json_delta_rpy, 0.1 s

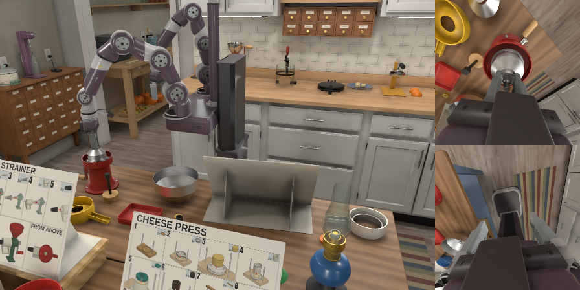R 282 -36 1107, 0 0 -100, 0 -100 0, 94. L 369 422 991, -1 0 -100, 50 -87 0, 27. Base. Camera -608 1532 1588, 31 -86 -40, -94 -33 -1

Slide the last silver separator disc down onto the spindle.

{"left": {"position": {"x": -0.4, "y": -0.1, "z": -2.4}, "grip": 0.00}}
